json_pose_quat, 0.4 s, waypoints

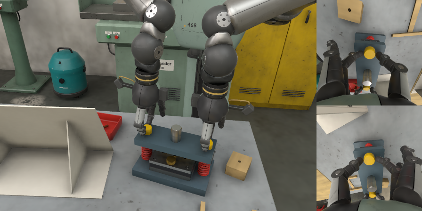R 595 -62 145, -2 -3 -100, -100 1 2, 29, tips 0 -24 144, 23 79 144, 0 23 146, -23 79 145. L 595 116 144, -2 0 -100, 100 -1 -2, 29, tips 0 25 144, 23 -83 144, 0 -22 147, -23 -81 144. Base. Camera 1183 179 610, -80 -28 -53, -34 94 2
{"right": {"position": [0.595, -0.062, 0.145], "rotation": [0.018, 0.705, -0.709, 0.003], "gripper": 0.029, "thumb": [0.000, -0.024, 0.144], "index": [0.023, 0.079, 0.144], "middle": [0.000, 0.023, 0.146], "ring": [-0.023, 0.079, 0.145]}, "left": {"position": [0.595, 0.116, 0.144], "rotation": [0.008, -0.710, -0.704, 0.009], "gripper": 0.029, "thumb": [0.000, 0.025, 0.144], "index": [0.023, -0.083, 0.144], "middle": [0.000, -0.022, 0.147], "ring": [-0.023, -0.081, 0.144]}, "base": [0.000, 0.000, 0.000]}

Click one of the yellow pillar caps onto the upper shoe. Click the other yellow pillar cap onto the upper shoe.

{"right": {"position": [0.573, -0.078, 0.197], "rotation": [0.014, 0.705, -0.709, 0.001], "gripper": 0.064, "thumb": [0.000, -0.043, 0.144], "index": [0.023, 0.101, 0.131], "middle": [0.000, 0.041, 0.146], "ring": [-0.023, 0.098, 0.133]}, "left": {"position": [0.574, 0.134, 0.197], "rotation": [0.003, -0.710, -0.704, 0.008], "gripper": 0.065, "thumb": [0.000, 0.044, 0.145], "index": [0.023, -0.101, 0.131], "middle": [0.000, -0.040, 0.147], "ring": [-0.023, -0.101, 0.130]}}
